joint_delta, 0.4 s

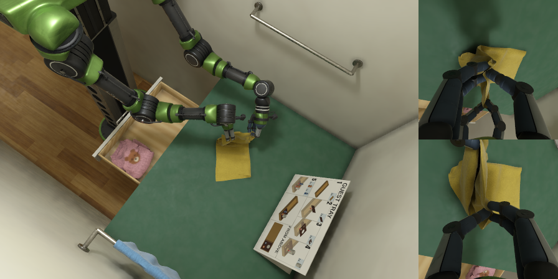R joints -22 27 86 22 -108 75, 620 -1 926, 38 -15 -91, 59 -73 36, 0, tips 0 -5 141, 12 7 144, -12 7 144. L joints -3 31 73 46 -71 132, 706 70 926, 6 -29 -96, 61 -75 27, 0, tips 0 4 141, 12 -7 145, -12 -7 144. Torso joints 638. Base. Camera 685 -501 2170, -10 33 -94, 85 51 9

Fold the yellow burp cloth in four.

R527500493493506460500t500514492i500487494m500487494 L480514465507548483500t500486493i500514494m500513494 B500500500
